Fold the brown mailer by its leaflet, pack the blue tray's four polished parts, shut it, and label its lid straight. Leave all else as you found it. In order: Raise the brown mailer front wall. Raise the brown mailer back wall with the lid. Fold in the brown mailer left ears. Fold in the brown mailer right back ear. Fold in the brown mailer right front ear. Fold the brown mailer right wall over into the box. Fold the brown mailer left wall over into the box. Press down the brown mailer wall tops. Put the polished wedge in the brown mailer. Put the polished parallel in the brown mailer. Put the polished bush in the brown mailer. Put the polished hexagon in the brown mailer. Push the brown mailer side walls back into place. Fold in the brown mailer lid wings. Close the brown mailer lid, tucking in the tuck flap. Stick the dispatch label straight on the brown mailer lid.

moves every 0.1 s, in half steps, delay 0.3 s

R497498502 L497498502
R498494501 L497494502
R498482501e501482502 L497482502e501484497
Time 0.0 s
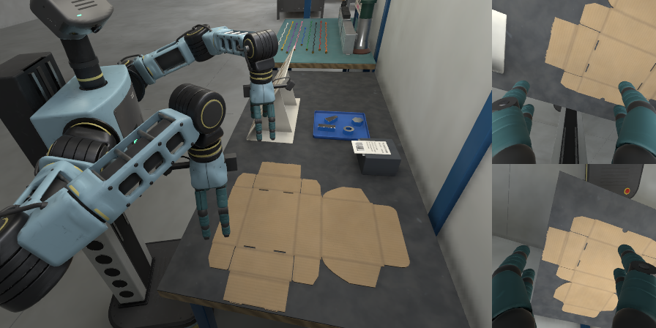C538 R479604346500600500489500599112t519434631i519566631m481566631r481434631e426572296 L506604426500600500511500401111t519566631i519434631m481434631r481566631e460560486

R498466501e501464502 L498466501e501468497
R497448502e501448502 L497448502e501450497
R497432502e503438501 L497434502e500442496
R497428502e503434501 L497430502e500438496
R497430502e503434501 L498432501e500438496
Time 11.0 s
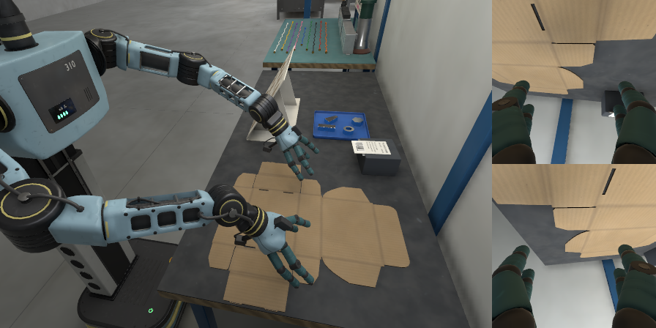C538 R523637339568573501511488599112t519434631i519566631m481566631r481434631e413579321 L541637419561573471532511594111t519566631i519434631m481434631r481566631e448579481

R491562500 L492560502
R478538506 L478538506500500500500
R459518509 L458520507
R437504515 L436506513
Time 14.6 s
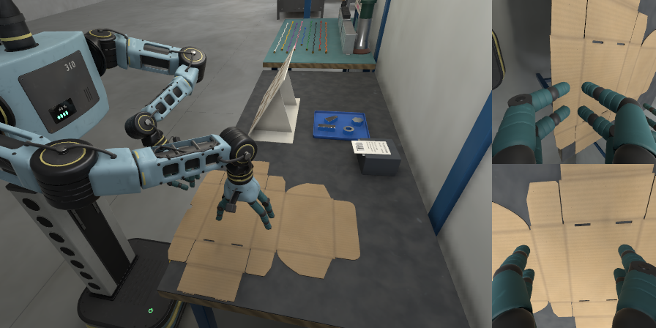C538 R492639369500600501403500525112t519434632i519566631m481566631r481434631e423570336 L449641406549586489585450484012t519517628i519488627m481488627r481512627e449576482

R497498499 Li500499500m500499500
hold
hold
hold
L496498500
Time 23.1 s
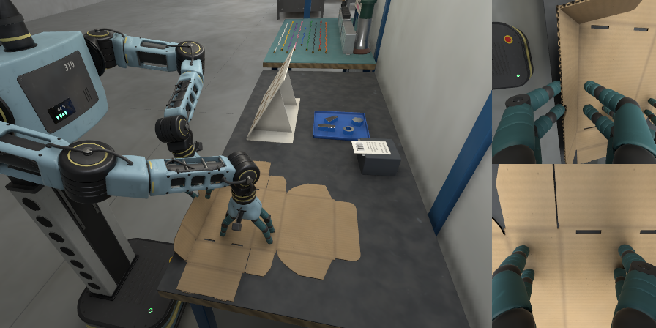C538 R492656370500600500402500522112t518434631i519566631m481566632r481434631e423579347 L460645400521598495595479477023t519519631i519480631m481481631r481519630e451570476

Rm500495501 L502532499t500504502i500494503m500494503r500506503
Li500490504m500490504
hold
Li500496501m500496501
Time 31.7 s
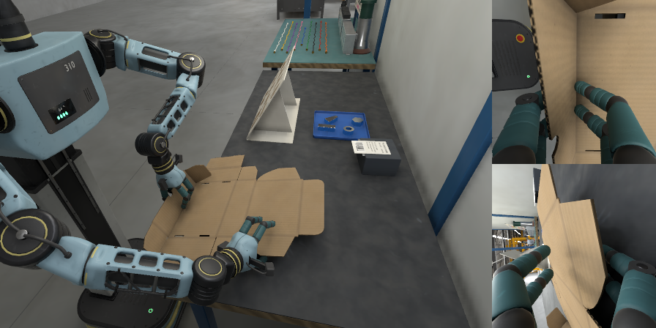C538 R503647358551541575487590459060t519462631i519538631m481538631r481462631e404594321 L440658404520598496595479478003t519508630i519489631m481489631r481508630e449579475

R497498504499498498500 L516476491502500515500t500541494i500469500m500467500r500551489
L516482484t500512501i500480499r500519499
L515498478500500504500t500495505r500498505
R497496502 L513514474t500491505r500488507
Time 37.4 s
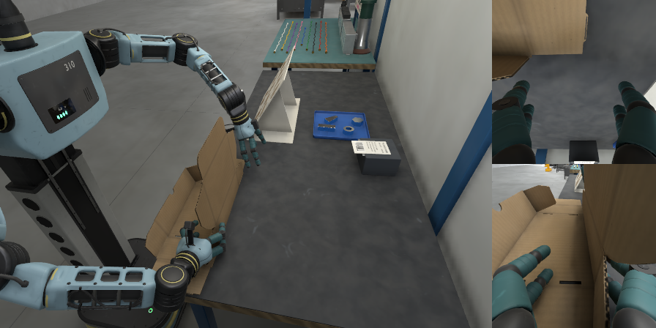C538 R466652368519537591598495481060t519462631i519538631m481538631r481462631e385602312 L501647449533594493520500598111t519566631i519434631m481434631r481566631e438572511

hold
hold
hold
Ri500497500
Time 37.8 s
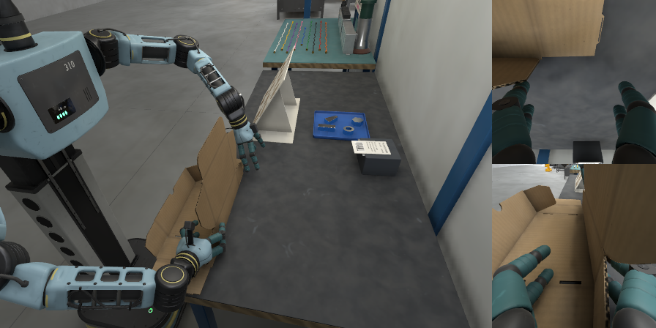C538 R466652368519537591598495481060t519462631i519538631m481538631r481462631e385602312 L500648446534594494520500598111t519566631i519434631m481434631r481566631e439572510

Ri500497501
L499500498
hold
hold
Rm500490499
Rr500509499
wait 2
L469502506500502500500
Rm500490500r500507500 L436504508t500498500i500502500m500502500r500499500
Ri500498499 L409504501t500496501i500506502m500507502r500493502
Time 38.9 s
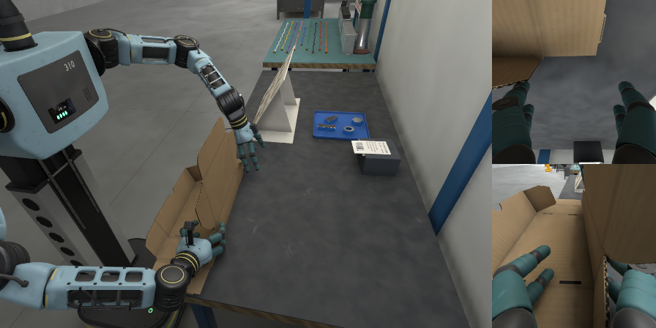C538 R466652368519537591598495481060t519462631i519538632m481538631r481463631e385602312 L500648446534594494520500598111t519566631i519434631m481434631r481566631e439573509

L398502486t500492503i500512504m500513504r500488504
L398500465t500490503i500516504m500516504r500483504
L401502446t500494501i500508501m500509502r500491502e506508490
Ri500501500m500493499r500506500 L412502430t500495500i500507500m500509501r500491501
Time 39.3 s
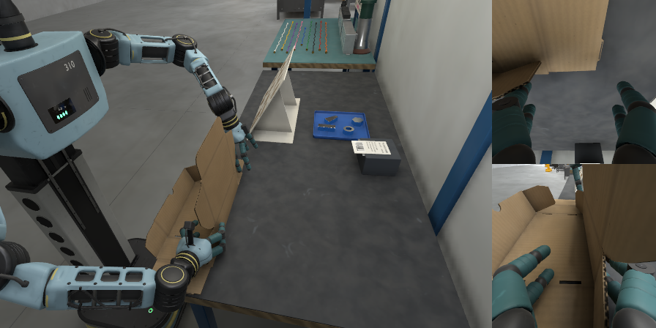C538 R466652368519537591598495481059t519462631i519537631m481537631r481463631e385602312 L491648446534594493520500598109t519563632i519438632m481437632r481563632e437573513

Ri500502500m500494499 L429502418t500499500i500498499m500502500r500498500
Rm500495499 L456500410t500496500i500503500m500505500r500494500
Rm500495499 L481500410t500499500i500499499m500500499r500499499
Rm500496499r500506500 L503498416t500496500i500504500m500499499r500495500
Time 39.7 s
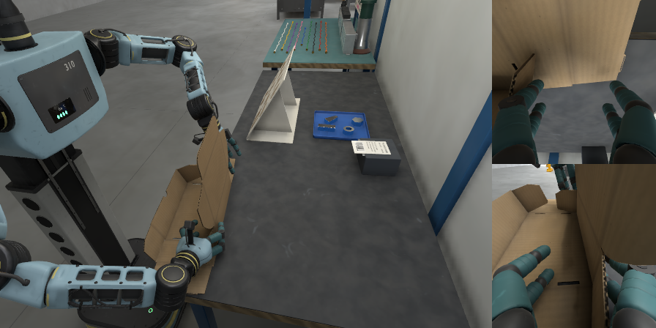C538 R465652368518537591598496482058t519462631i519536631m481535632r481463631e385602312 L476649439534594493520500598086t519555634i519452635m481451635r481550635e436574513

Rm500496499r500506500 L516498427t500499499i500500499m500493498r500500499
Rm500496499 L516498450t500496499i500505499m500500499r500495499
Rm500497499 L510498469t500499499i500501499m500497499r500499499
Ri500496501m500497500 L505500484t500495500i500506499m500503499r500494499
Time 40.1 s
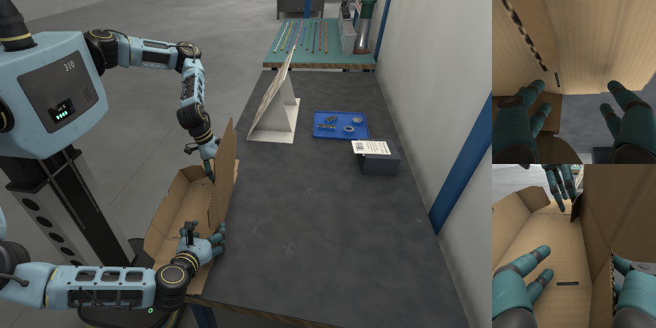C538 R466652368519537591598496481062t519462631i519540631m481536631r481463631e385602312 L473649426534594493521499598082t519552634i519453635m481458635r481546634e442577503

Ri500495501m500497500r500505500 L501496490t500497500i500502499m500500499r500497499
Ri500494501m500497500 L493480492498500501500t500494500i500507499m500505499r500493499
Ri500493500m500497500 L486456496500500504500t500496499i500503499m500502499r500497499
Ri500492500m500498500 L471428509504500523500t500493498i500508498m500507498r500492498
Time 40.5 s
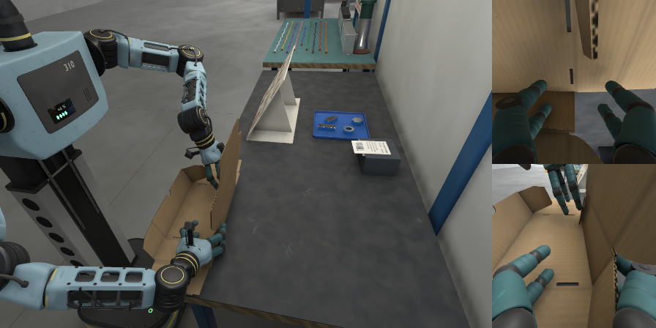C538 R466652368519537591598497481064t519462631i519542631m481536631r481463631e385602312 L475648420533594493521499598074t519548633i519457634m481459634r481542633e444578497

Ri500492500 L458412523509500541500t500494498i500506498m500505498r500494498e509454511
Ri500492500 L454424533511500553500t500489498i500512497m500511497r500488497
Ri500492499r500504500 L460450534512500555500t500499500i500497499m500496499r500504499
Rm500499500 L473474525509502541500m500494500r500506500
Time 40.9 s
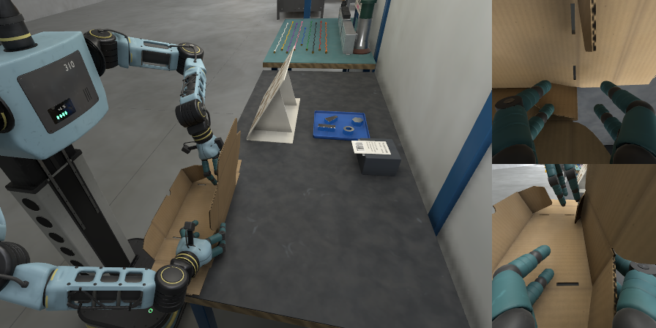C538 R466652368519536591598497481063t519462631i519541631m481537631r481463631e385602312 L472641420528596494521500598061t519541632i519463632m481465632r481536632e445576498

Ri500492499m500499501 L485488515505500525500
Rm500500501
Rr500503500
Ri500494500
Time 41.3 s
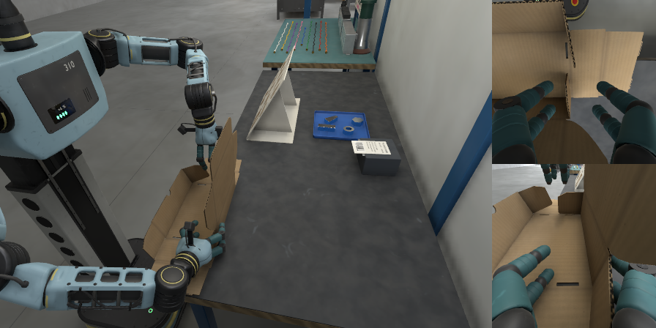C538 R466652368519536591598496481060t519462631i519538631m481536631r481463631e385602312 L466634425504600499521500598057t519538631i519464631m481464631r481536631e445571499

Rm500501500 L498500501
hold
Rr500502501
hold
L499502503
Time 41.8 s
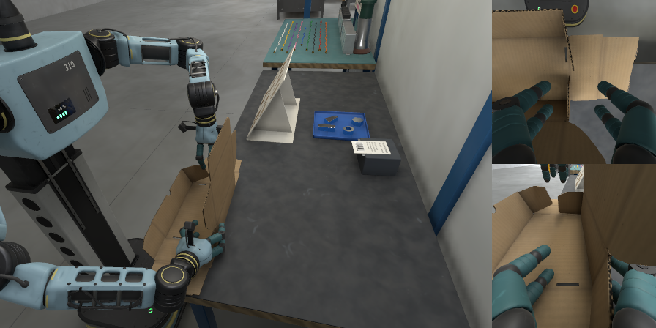C538 R466652368519536591598496481060t519462631i519538631m481537631r481463631e385602312 L465633425500600500521500598060t519539631i519462631m481462631r481538631e445571499

hold
hold
Rr500501500
Ri500495500
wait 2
L485518494500496500500t500495500i500505500m500505500r500495500
Rr500500501 L474540490500494500500t500489500
L474564490500494500500t500493500i500505500m500505500r500495500
